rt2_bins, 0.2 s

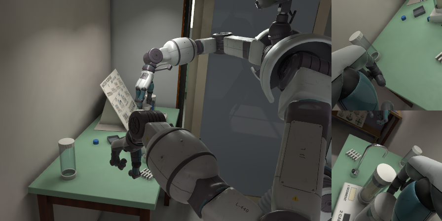R 627 -254 201, -1 0 -100, 26 97 0, 39, tips 21 17 153, 22 98 155, 9 54 91. L 562 251 134, 0 0 -100, -85 53 0, 18, tips 24 -31 133, 25 -86 136, 9 -54 93. Base. Camera 315 1028 663, 15 -93 -34, -98 -18 6

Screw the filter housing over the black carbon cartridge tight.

0 128 128 128 127 129 197 172 128 128 128 128 128 128 128 128 128 128 128 128 128 128 128 216 128 128 128 128 128 128 128 128 128 128 128 128
